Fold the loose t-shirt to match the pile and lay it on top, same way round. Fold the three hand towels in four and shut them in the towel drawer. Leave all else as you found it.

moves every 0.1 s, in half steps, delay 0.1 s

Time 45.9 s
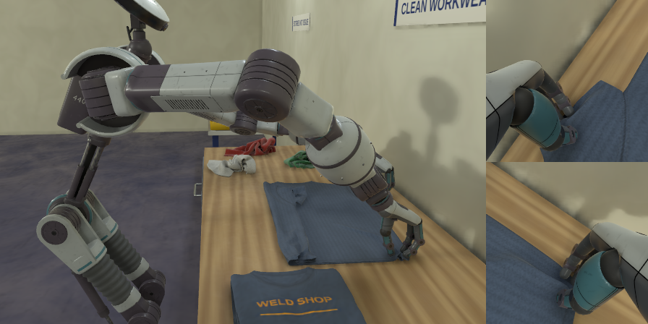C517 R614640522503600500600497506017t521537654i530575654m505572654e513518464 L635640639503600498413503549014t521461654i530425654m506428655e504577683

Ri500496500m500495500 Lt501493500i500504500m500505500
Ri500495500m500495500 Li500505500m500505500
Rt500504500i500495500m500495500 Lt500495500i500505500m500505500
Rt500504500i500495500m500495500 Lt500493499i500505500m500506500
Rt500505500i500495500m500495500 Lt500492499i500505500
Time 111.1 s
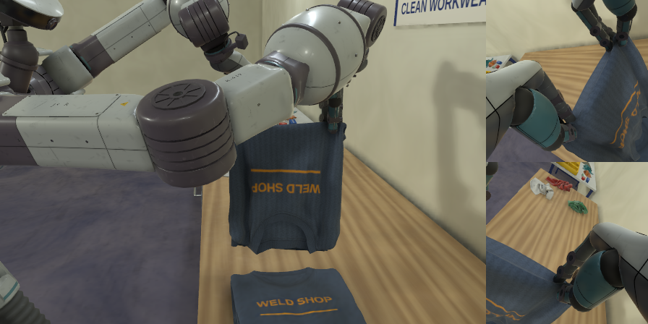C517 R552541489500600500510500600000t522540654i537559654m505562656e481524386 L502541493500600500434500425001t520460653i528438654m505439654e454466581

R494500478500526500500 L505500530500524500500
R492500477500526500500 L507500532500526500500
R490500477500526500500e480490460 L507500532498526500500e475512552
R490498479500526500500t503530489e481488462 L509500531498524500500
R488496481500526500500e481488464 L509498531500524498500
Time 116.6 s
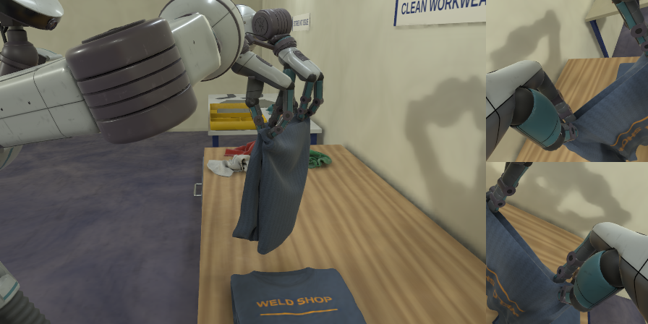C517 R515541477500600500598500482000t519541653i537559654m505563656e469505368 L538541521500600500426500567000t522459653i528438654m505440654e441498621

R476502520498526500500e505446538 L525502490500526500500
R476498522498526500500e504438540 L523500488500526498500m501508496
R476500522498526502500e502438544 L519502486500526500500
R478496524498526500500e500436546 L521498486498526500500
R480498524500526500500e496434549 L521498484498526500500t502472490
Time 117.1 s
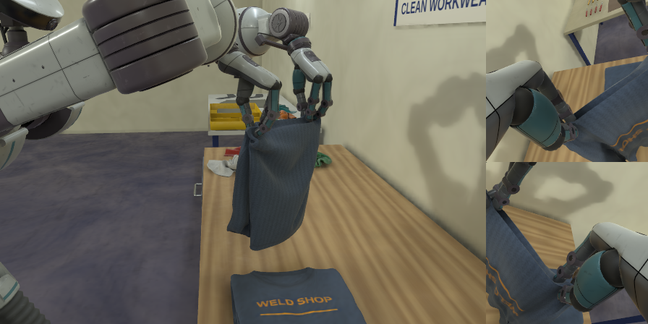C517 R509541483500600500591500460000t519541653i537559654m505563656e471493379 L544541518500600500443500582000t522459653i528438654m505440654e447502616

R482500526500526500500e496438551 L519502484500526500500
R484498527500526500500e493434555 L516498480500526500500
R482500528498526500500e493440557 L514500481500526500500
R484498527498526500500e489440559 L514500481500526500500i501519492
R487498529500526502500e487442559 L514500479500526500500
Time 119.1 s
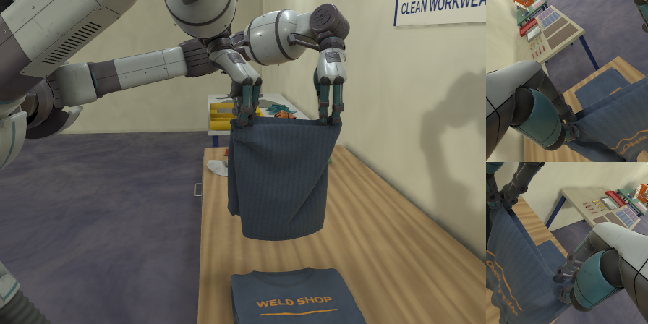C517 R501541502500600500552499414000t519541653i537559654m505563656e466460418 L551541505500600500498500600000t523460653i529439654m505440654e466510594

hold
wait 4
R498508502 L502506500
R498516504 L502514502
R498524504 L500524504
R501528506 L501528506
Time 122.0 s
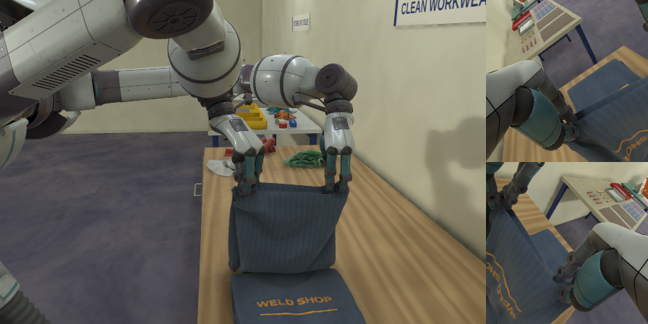C517 R502577478500600500552499414000t519541653i537559654m505563656e472476400 L552577481499600500498500600000t523460653i529439654m505440654e473525582

R499524470 L503524468
R500520474 L504520474
R500516478 L502514480
R499512484 L501510486
R497508490 L501504492
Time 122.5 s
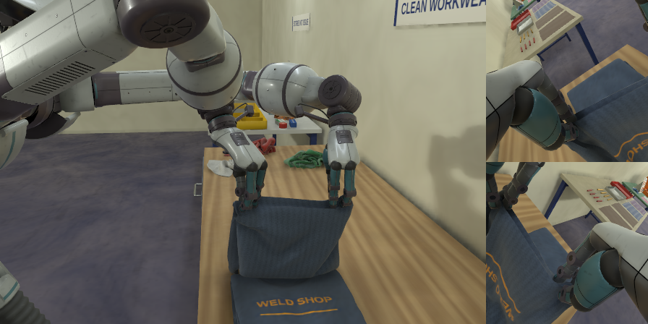C517 R503583471500600500552499414000t519541653i537559654m505563656e472479394 L553583473499600500498500600000t523460653i529439654m505440654e475528576

hold
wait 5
R498500500
hold
hold
hold
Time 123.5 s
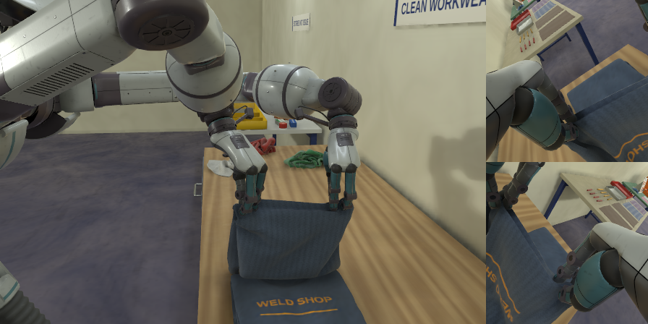C517 R503583470500600499552499414000t519541653i537559654m505563656e472480393 L553584472500600500498500600000t523460653i529439654m505440654e476529576

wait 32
R499502494 L502500496
R499502486 L501500488
R498504480 L502502480
R500504474 L504502476
R499504470 L503502470
R501504466e487500467 L503502468
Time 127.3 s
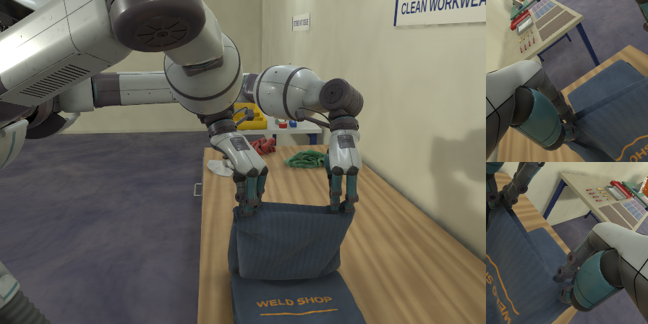C517 R503584466500600499551499414000t519541653i537559654m505563656e471480390 L553584469499600500498500600000t523460653i529439654m505440654e477529573

R501506462e485498465 L503506464
R500510460 L502508460
R500512460 L502510460e509496467
R500516460500498502500 L504514459
R501518462 L505518461
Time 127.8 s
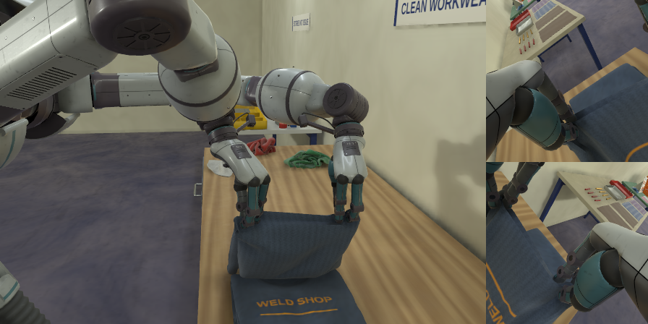C517 R503586457500600500552499414000t519541653i537559654m505563656e468481382 L554586459499600500498500600000t523460653i529439654m505440654e479530565

R499522464 L503522464
R499524466 L503522466
R501526466 L503524468
R499530468 L503526468
R499532470e495532466 L503528470
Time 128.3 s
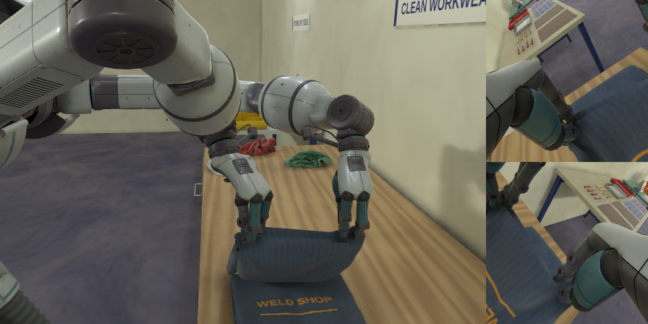C517 R504592447500600500552500414000t519541653i537559654m505563656e465485374 L554592450499600500498500600000t523460653i529439654m505440654e481533557

R499532470e494546458 L501530470
R499532470e492544461 L504532474e504508474
R500532472 L504530472e504508472
R500530472 L504526472
R498534472e491538465 L502534474
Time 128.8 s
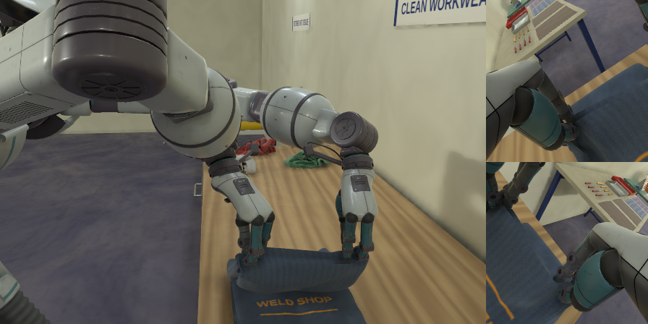C517 R505599440500600500552500414000t519541653i537559654m505563656e464494366 L555599442499600500498500600000t523460653i529439654m505440654e482536550

R500532472e490556461 L502530474
R500534472e491548465 L502532472502500498500
R502534472e492526475 L504528472
R498536474e492522479 L500536472
R498534476 L504534478
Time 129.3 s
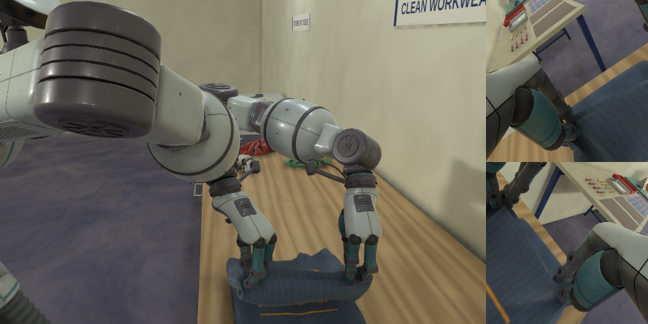C517 R505608433500600499552500414000t519541653i537559654m505563656e462503359 L555608435500600500498500600000t523460653i529439654m505440654e482541542

R500532478e487550469 L504528478
R500530478e485550465 L504526480
R498528476e488532477 L502524480
R498524482e490518483 L500524482
R499518488e493512489 L503516490
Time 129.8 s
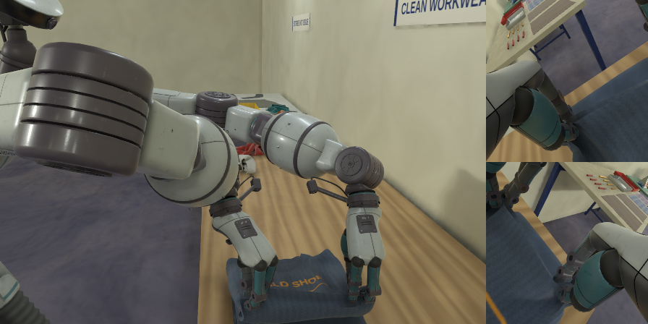C517 R505616427499600499552500414000t519541653i537559654m505563656e460512353 L555616429500600500498500600000t523460653i529439654m505440654e482546535

R499512492e495502492 L503508492
hold
R498502498 L502500498
hold
hold
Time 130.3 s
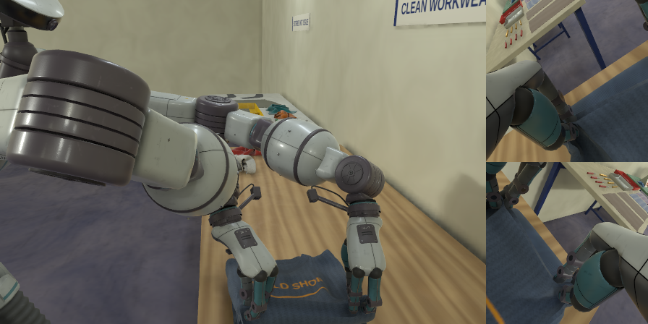C517 R505618425500600499552500414000t519541653i537559654m505563656e459513352 L556619428500600500498500600000t523460653i529439654m505440654e481547532

hold
hold
R497510494e495516492 L502506496
R497520490e490528481 L501516490
R495528484e486540475 L499526486
R496530482 L499530484t501471490
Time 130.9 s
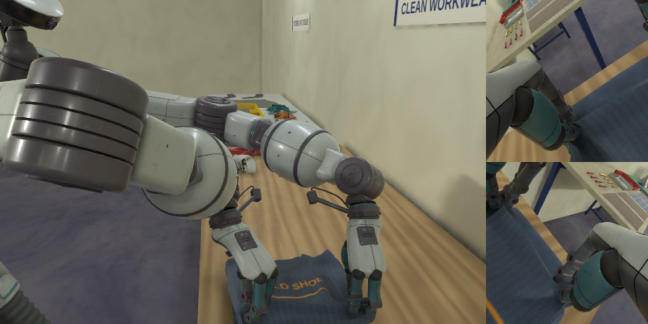C517 R505620424500600499552500414000t519541653i537559654m505563656e458516351 L555620427500600500498500600000t523460653i529439654m505440654e481548531

R496532482 L501528484
R495532486 L498528482
R495530486 L501526486
R497524486 L499522488
R497518490 L499516492
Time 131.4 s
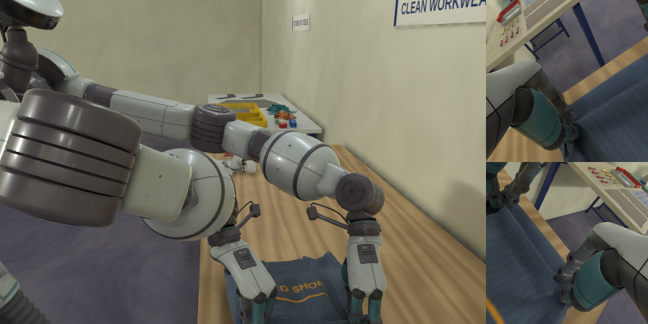C517 R505627420500600499552500414000t519541653i537559654m505563656e457522348 L555627423500600500498500600000t523460654i529439654m505440654e480553526

R497510494
hold
hold
hold
R499508494500500500500m501490494 L504510498t502472490i499517493
R499508492t504518494i493495497m501499497e491516489 L503510494t501482494i500503499m501499498
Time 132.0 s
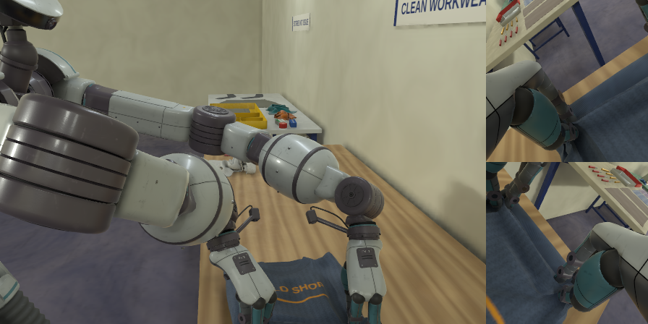C517 R504629419500600500552500414000t519541653i537559654m505563656e456523347 L555628422500600501498499600000t522460654i529439654m505439655e480553524

R499508488500498500500t502497499i494513501m500515499e484522481 L501510492t499502498i499483501m501485500
R501508486t502481501i496529502m500526500e484522483 L503508490t498516500i499471502m501471501
R501508486t501478501i497526500m500523500 L503506488t499520501i499471499m501476500
R501504488t501480500i496521498m500515499 L503506490t499519500i498477497m500485499
R501502492t500487499i498511498m500507499 L501506494t499514500i498491499m500492500
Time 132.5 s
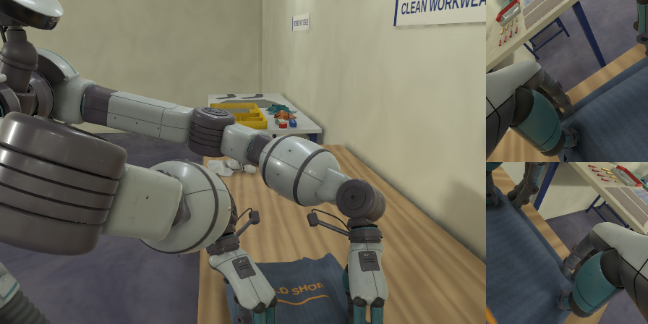C517 R504630417500600500552500414036t521529654i531584656m505586655e453527344 L555629419500600500498500600035t522470653i531415656m506414655e479554521

Rt500491499i500504500 L500504498t500510499i500498500
R500502498 L500502500t500507500
R500502496t500498499 L502502500i500502500
Rt499500500i500499500 Lt500502501
Rt499501500 Lt500500501
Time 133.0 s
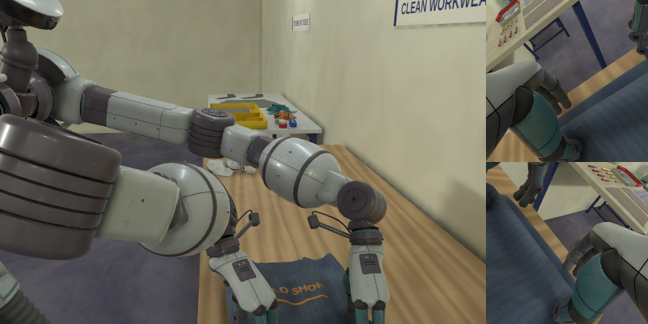C517 R505630416500600500552500415056t522517652i530594655m505593654e452527343 L555630418500600500498500600056t521483652i530406654m506407655e479554520

Rt499503501 Lt500499501
Rt499504501 Lt500498500
R502500500t499504501 Lt500497500
R502494500t499504500 L500492502t500497500
R500488500 L500482502498498500500t500496500
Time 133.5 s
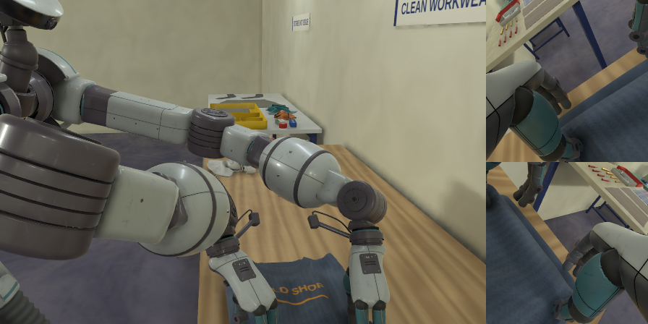C517 R505630415500600500552500415053t521520653i530593655m505593654e452527343 L555629418500600501498499600054t521481653i529407654m506406655e479554520

R500482500500498500500t499503500 L502470502t500496500
R500478500 L500462502500498500500t500496500e507472513
R500472500500498500500t500501500 L500454504500496500500t500499500e510466517
R500470500500498500500 L501450512500496500500e508466527
R498466502500498500500 L504450524500490502500e506468542
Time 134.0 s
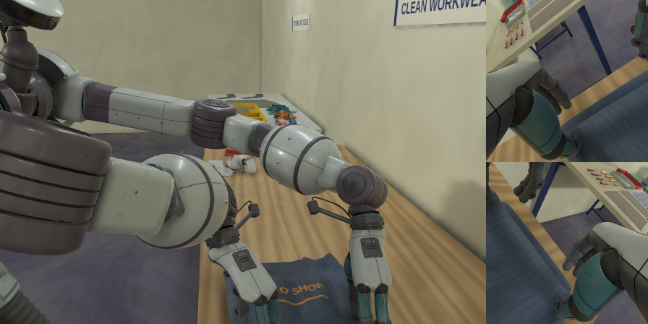C517 R505624415500600500553500415049t521523653i530593655m505593654e451525342 L555620419501600500495500600050t522477653i529407654m506406655e481549523

R498462502500496500500t501499500 L507450536500484500500e507462556
R498456504500494500500 L506452546498478500500e508458570
R496456504500494500500 L507452552498476500500
R495456507500490500500 L507454556500474502500
R495456507500486502500e485478491 L509454557500474500500
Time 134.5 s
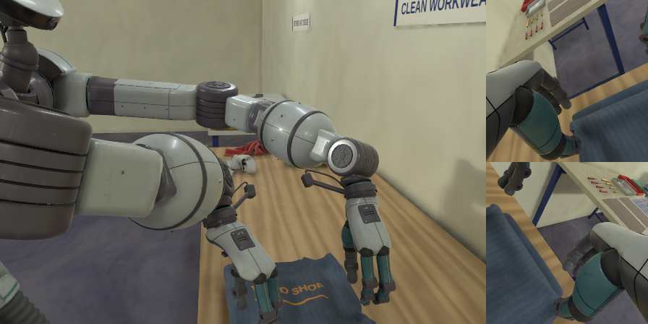C517 R504613416501600500557500418050t522523653i530593655m505593654e448520340 L557608429501600500479500598050t522477653i529407654m506406655e482539538

R495456507500484502500e483476489 L509456557500476500500
R495456507500484500500e481476486 L507460562500476500500
R497456506500484500500e481480488 L506462564500478502500e491454561
R497458506500484500500e483484489 L502468566500478502500e487456561
R505454508500484500500e483480489 L504462566500478500500e483448560
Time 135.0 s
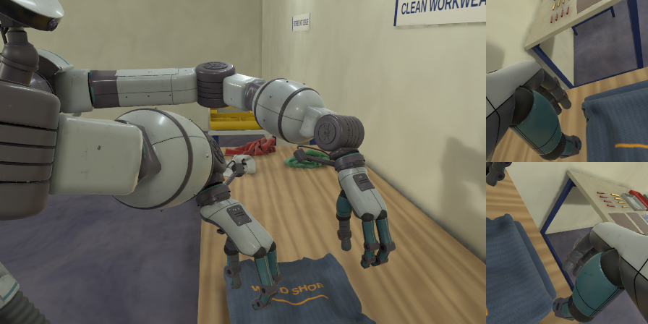C517 R503602418500600500568500427050t522523653i530593655m505593654e443515336 L558598445500600500458500591050t522477653i529407654m506406655e481527555

R505460508500482500500e483482489 L498476570500476500500
R507468505500482500500 L494482571500476500500
R508474503500482500500 L494482573500476500500
R508482503500482500500 L492486571500478502500
R510484501500482500500 L492488573500480502500e475466556
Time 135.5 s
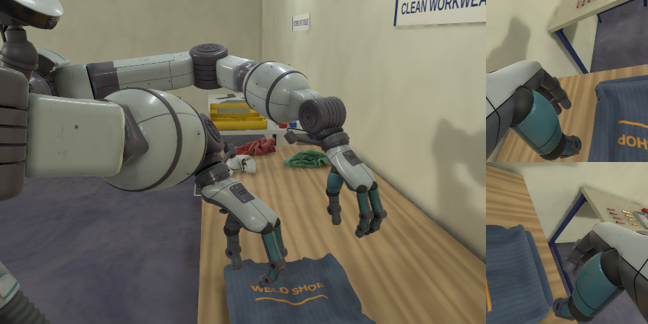C517 R504593419500600500579500439050t522523653i530593655m505593654e439511334 L558591463500600500440500580050t522477653i529407654m506406655e476515572

R510486501500484500500 L492490573500480500500
R510486501500484500500 L492488573502480500500
R510484501502482500500 L490486573502480500500
R512486501502482500500 L490488573500480502500e470472549
R514486501500482500500 L490490573500480502500e468470547
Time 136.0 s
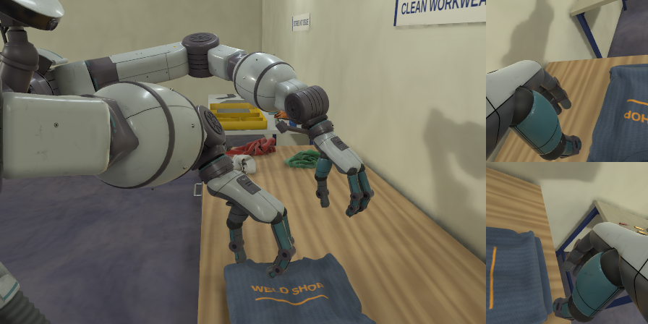C517 R507589420500600500588500452050t522523653i530593655m505593654e435511331 L556588482500600500426500567050t522477653i529407654m506406655e469507586

R514486501500482500500 L492488571500480500500
R514488501500482500500 L492490573502478500500
R514490501502482500500 L490492573502478502500
R516486501502482498500 L490488571500480500500e468482545
R516486501500484498500 L490488573500480500500e464482543
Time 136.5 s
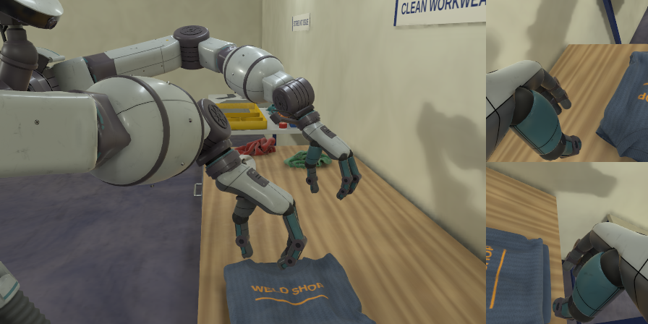C517 R511586420500600500594500467050t522523653i530593655m505593654e431511329 L554585501500600500415500552050t522477653i529407654m506406655e461502599

R514488501500484500500 L490488571500480500500e465482539
R514488503502484500500e490496495 L492488567502482502500
R512490501502484500500e488490495 L493490561502484502500
R512490499500486500500e492492497 L495490553500484500500
R508494499500488500500 L492498547500486500500
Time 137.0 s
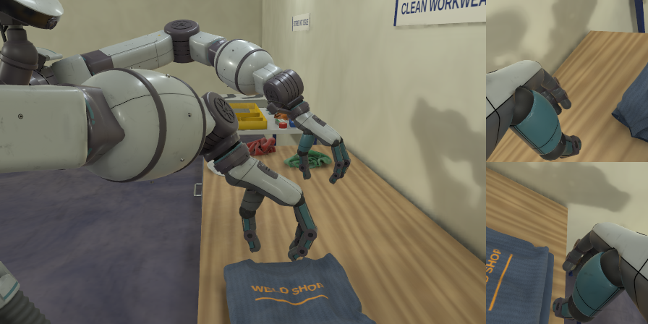C517 R514583420500600500598500481050t522523653i530593655m505593654e428510327 L551582518500600500407500538050t522477653i529407654m506406655e452497609

R510492501500490500500 L496492541502488500500
R508494501500492500500 L497492532502492500500
R506496499500494500500 L496496526500494500500
L499498514500496500500
hold
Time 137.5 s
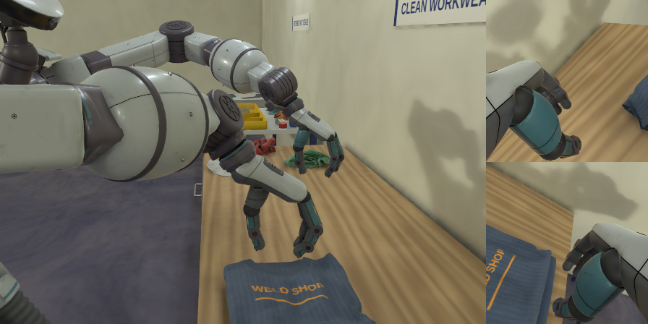C517 R516581420500600500599500488050t522523653i530593655m505593654e427510327 L550581527500600500404501529050t522477653i529407654m506406655e447498615

L500500500
hold
hold
B500501500
B500502500
B500504500
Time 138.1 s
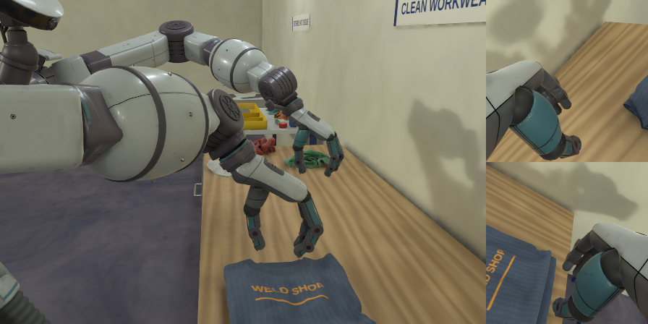C517 R516581420500600500599500488050t522523653i530593655m505593654e427510327 L550581527500600500404500529050t522477653i529407654m506406655e447498615

B500506500
B500508500
B501510500
B501511500
B501513500
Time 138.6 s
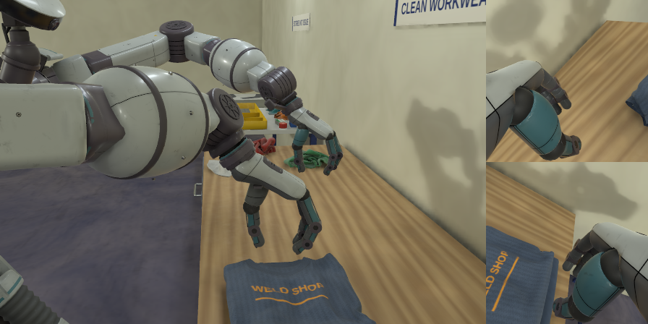C517 R516581424500600500599500488050t522523653i530593655m505593654e427510330 L550581531500600500404500529050t522477653i529407654m506406655e447498618

B500514500
B500516500
B501517500
B501519500
B501521500
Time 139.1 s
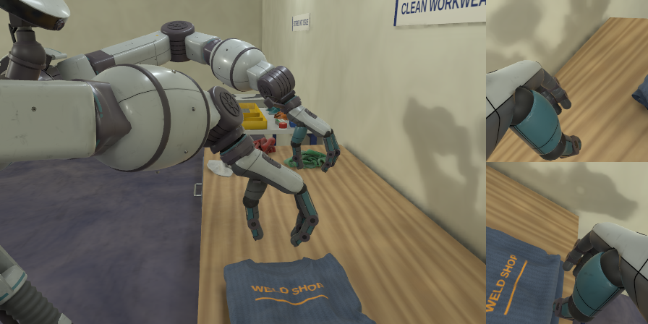C517 R516581431500600500599500488050t522523653i530593655m505593654e427510338 L550581538500600500404500529050t522477653i529407654m506406655e447498626

B501523500
B501524500
B501525500
B501527500
B501528500
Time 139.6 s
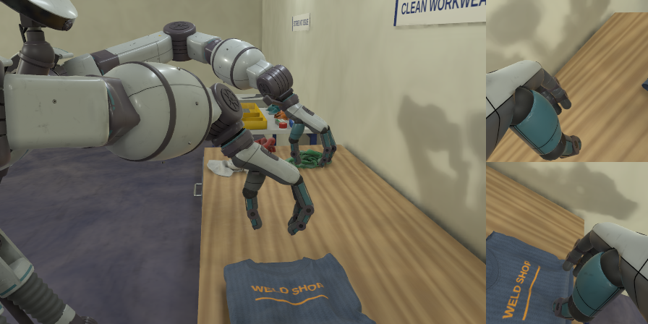C517 R516581443500600500599500488050t522523653i530593655m505593654e427510349 L550581550500600500404500529050t522477653i529407654m506406655e446498638

B501529500
B502531500
B502532500
B501533500
B501534500
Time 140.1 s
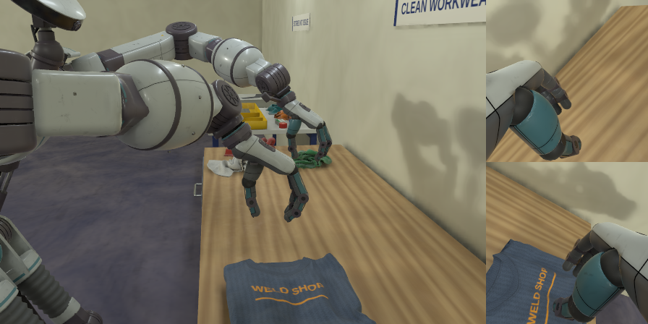C517 R516581458500600500599500488050t522523653i530593655m505593654e427510365 L550581565500600500404500529050t522477653i529407654m506406655e446498653

B501536500
B502536500
B502537500
B502538500
B502539500
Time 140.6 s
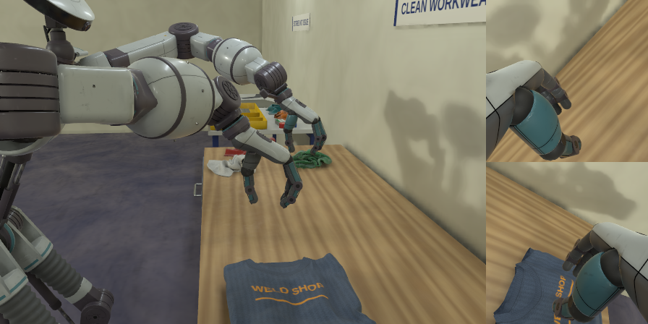C517 R515581477500600500599500488050t522523653i530593655m505593654e427510383 L549581584500600500404500529050t522477653i529407654m506406655e446498671

B502540501
B501540501
B501541500
B502541500
B502542500
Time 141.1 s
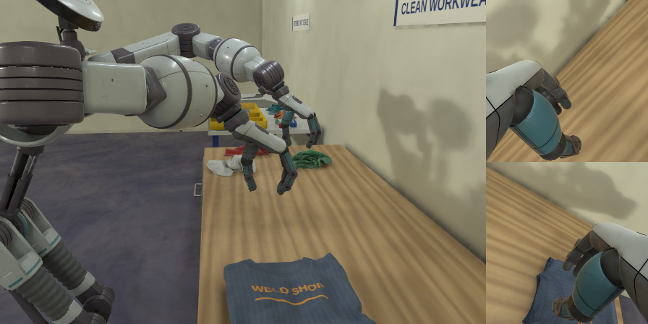C517 R515581498500600500599500489050t522523653i530593655m505593654e426510404 L549581605500600500404500529050t522477653i529407654m506406655e445498692

B502542500
B502543500
B502543500
L500500500 B502543500
B502543500
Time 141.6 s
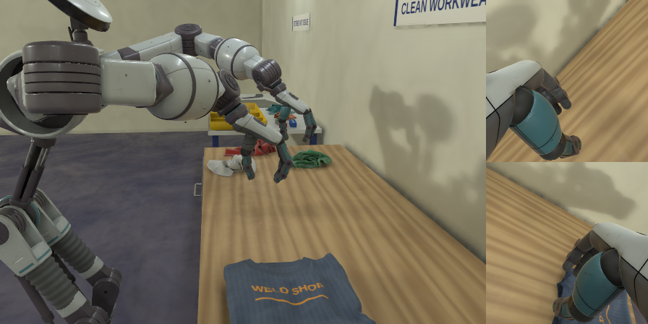C517 R515581520500600500599500489050t522523653i530593655m505593654e426510426 L549581627500600500404500529050t522477653i529407654m506406655e445498714

B502544500
B501544500
B501543500
B502543500
B502543500
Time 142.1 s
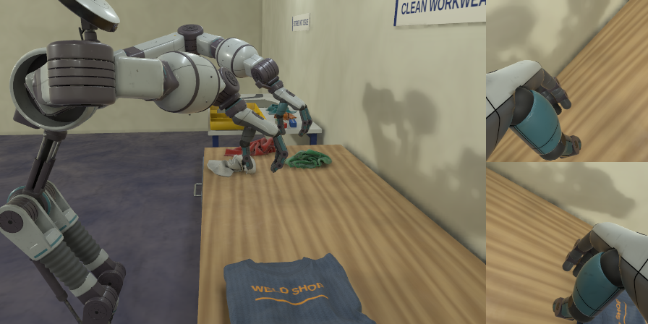C517 R514581542500600500599500488050t522523653i530593655m505593654e426510448 L548581649500600500404500529050t522477653i529407654m506406655e445498737

B502543500
B502542500
B502542500
B502541501
B502540501
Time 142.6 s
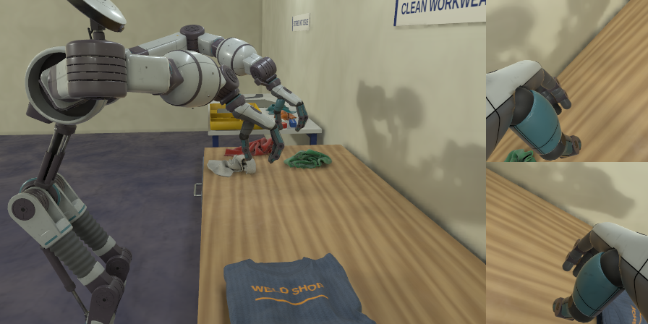C517 R514581564500600500599500488050t522523653i530593655m505593654e425510471 L548581671500600500404500529050t522477653i529407654m506406655e445498759

B502540500
B501540500
B501539500
B501537500
B502536500
